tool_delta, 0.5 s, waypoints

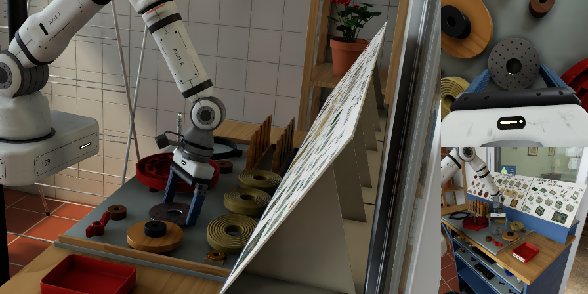R -58 570 1198, -24 96 -14, -48 1 88, 109. Base. Camera 604, 2 33 94, 100 -6 0

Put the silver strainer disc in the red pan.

R503500490500500501487 B500500500
